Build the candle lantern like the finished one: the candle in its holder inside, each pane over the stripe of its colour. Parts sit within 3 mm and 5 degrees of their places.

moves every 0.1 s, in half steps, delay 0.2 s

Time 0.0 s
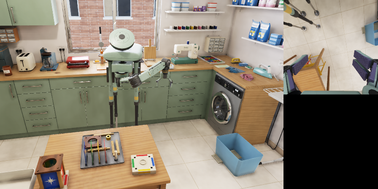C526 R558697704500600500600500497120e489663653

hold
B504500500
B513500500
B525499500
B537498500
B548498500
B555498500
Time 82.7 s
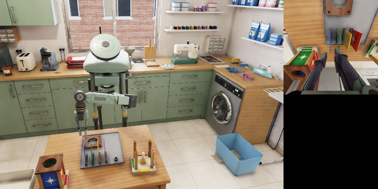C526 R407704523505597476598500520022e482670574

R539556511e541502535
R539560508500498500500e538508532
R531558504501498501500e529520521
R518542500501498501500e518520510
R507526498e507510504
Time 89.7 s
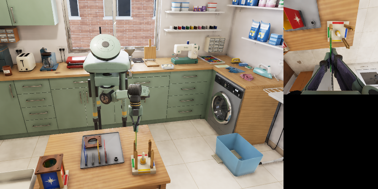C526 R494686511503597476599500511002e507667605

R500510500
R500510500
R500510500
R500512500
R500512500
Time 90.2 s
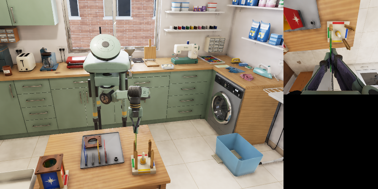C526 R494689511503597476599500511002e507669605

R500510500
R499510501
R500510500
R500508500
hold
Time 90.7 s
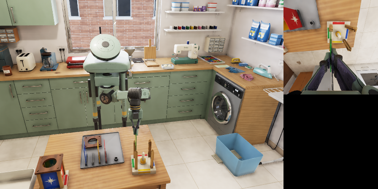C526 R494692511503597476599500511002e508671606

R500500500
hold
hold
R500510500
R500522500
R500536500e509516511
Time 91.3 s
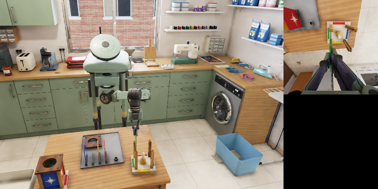C526 R494693511503597476599500511002e509672606

R500550500e512522514
R500558500e512528511
R500560500
R500560500
R500560500
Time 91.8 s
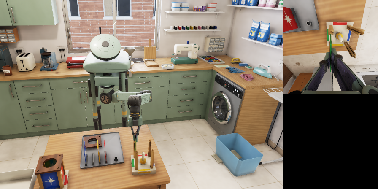C526 R494706511503597476599500511002e511677608

R500558500
R500556500e508528510
R500546500e506520511
R499532501e505516510
R501520501
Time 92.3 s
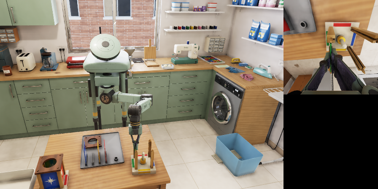C526 R494721511503597476599500511002e513686609

R501510499
hold
hold
hold
R500502500499500501513
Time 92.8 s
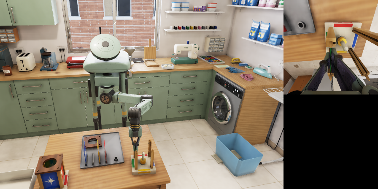C526 R494725511503597476599500511002e514689610

hold
hold
hold
hold
hold
R500496500
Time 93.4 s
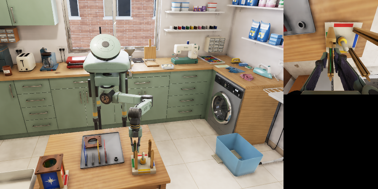C526 R494726511502597476599501511019e514689610

R500486500
R500472500
R499458501
R492450503501500499503
R478454507503500500500e493466493
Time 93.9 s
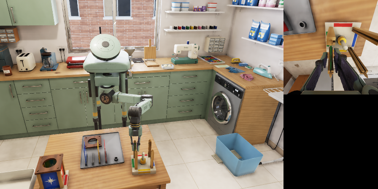C526 R494722511502597475599501511019e514688610

R455468514507498501500
R430484521510498501500
R412498526511496502500
R402506530513496504500e484486472
R398508532514496502500e482478473
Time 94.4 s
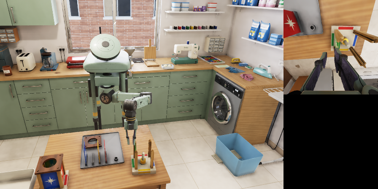C526 R484712514502598480599500512022e511681607

R395508532514496502500e476460473
R398510532514494502500e474462472
R402512530513494504500e473478465
R415518526513496504500e477492466
R434522519509498502500e481504470
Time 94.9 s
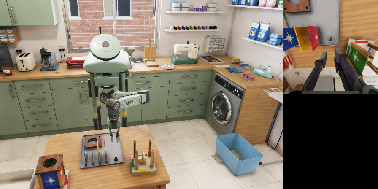C526 R456714522502600492599500517022e506673599

R455524514506498503500e489510479
R481522507
R494514503501500501500
hold
hold
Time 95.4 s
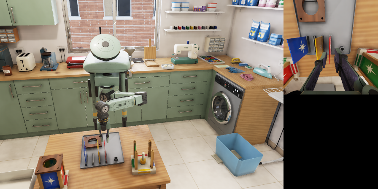C526 R441720527500600499598500519022e502674593

hold
hold
hold
R500510497500498500500
R498518496
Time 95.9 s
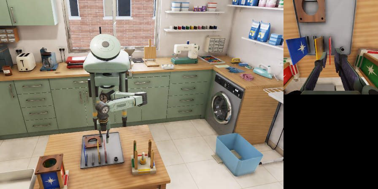C526 R440721527500600500598500519022e502674593

R499522499500498500500
R500524500
R500530500
R500534500
R500528500
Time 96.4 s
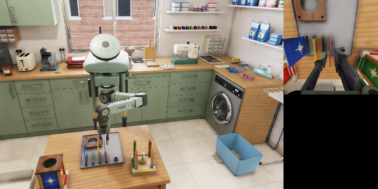C526 R440725527500600500598500521022e502677592

R500516500
R500506500
hold
R500500500500500500478
hold
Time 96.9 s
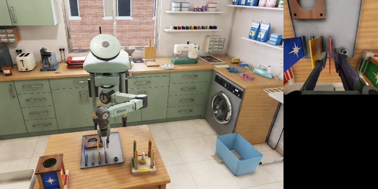C526 R440731527500600500598500521022e503680592

hold
hold
hold
hold
hold
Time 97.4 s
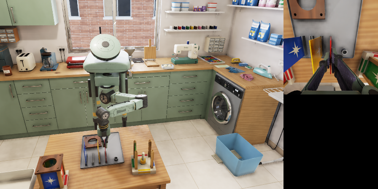C526 R440731527500600500598500521003e503680592

hold
hold
hold
R500494500
R500486500e497486500
R500474500e496478502
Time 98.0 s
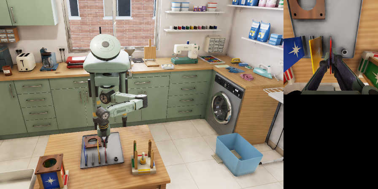C526 R440731527500600500598500521002e503680592

R500464500
R500458500
R501452499
R507446498501494499500
R513442501501486499500
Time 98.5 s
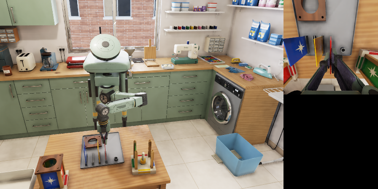C526 R440722527500600500598500521002e502675592

R525432499500474500500e498460517
R537424498500464500500e498454523
R545416501500456500500e497452527
R551414500500450500500e494452527
R554416497500448500500e493452526
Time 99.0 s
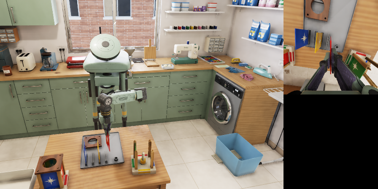C526 R446706527500600500592500538002e501666595

R558422498500448500500e491454525
R566440498500450500500e496464526
R578458498500450500500e500476527
R590478495501448499500e506486527
R596492495501448499500e508494524
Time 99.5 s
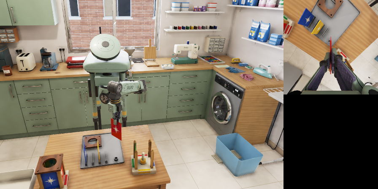C526 R464683526499600500560500580002e499654603

R603498496499448499500e511498521
R600500496499452499500e509500519
R598504497500452500500e506500511
R591506498501454499500e505502507
R572510498500464497500e504504504
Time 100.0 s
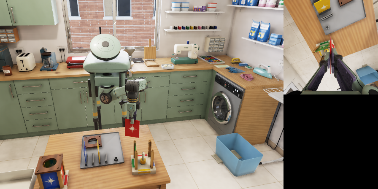C526 R491681525499600500515500599002e501652609

R548512498499476499500e504506501
R525514499499486499500
R510512498
R501506499
hold
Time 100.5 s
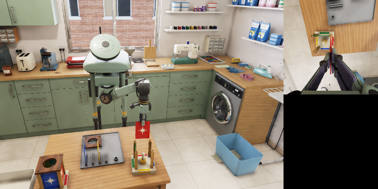C526 R505684525500600500489500599002e503654610

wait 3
R499502501
R499506501
R501508501
R501508501
R500510500
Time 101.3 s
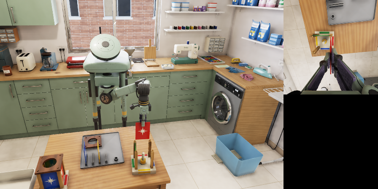C526 R505686525500600500490500599002e503654610

R500510500
R500510500
R500510500
R500510500
R500510500
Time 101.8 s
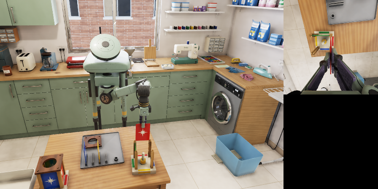C526 R505688525500600500490500599002e504656611

R500510500
R500512500
R500510500
R500508500
R500504500
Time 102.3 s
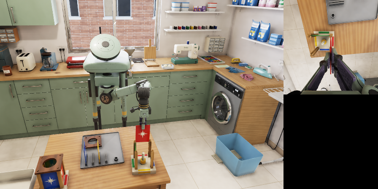C526 R505692525500600500489500599002e505657611

R500502500
hold
hold
R500510500
R500522500
R500536500e507510507
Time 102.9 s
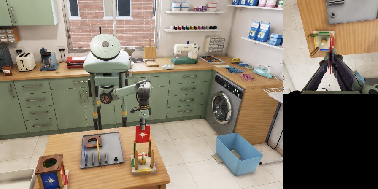C526 R505693525500600500489500599002e506658611

R500550500e510514509
R500558500
R500558500
R500560500
R500560500
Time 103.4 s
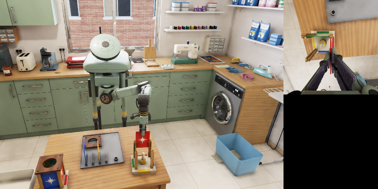C526 R505705525500600500489500599002e508662613

R500560500e510522504
R500556500
R500544500
R500534500
R500520500
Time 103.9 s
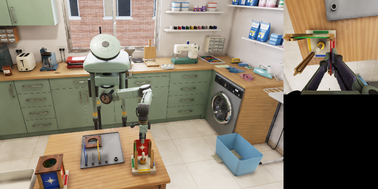C526 R505721525500600500489500599002e511669614

R500510500
hold
hold
R500502500500500500513
hold
